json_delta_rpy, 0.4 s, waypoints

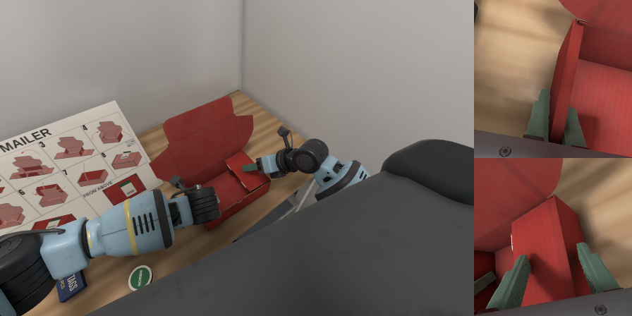R 471 -241 79, 58 43 -69, 15 -89 -43, 57. L 449 -24 22, 48 9 -87, 19 -98 0, 9. Base. Head -25 52. Camera 144 -31 614, 56 -26 -79, -42 -91 0

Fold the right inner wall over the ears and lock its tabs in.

{"right": {"position": {"x": 13.1, "y": 4.2, "z": -15.2}, "rotation": {"roll": -14.3, "pitch": 3.2, "yaw": 1.2}, "grip": 0.49}, "left": {"position": {"x": 1.8, "y": 0.0, "z": -6.1}, "rotation": {"roll": 0.2, "pitch": -0.9, "yaw": 0.5}, "grip": 0.07}, "head": {"pan": 0.1, "tilt": 0.0}}
